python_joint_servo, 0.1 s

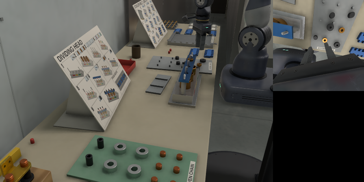R joints 23 7 122 1 52 -51, 294 -95 131, -1 2 -100, 47 -88 -2, 40. Torso joints 548. Base. Camera 229 1251 551, 25 -85 -46, -96 -28 -1
arm.servo_j([0.397, 0.116, 2.131, 0.015, 0.907, -0.898])
arm.gripper.move(0.040)
torso.move(0.548)
base.move(0.000, 0.000, 0.000)

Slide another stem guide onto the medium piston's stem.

arm.servo_j([0.489, 0.236, 2.162, 0.000, 0.750, -1.007])
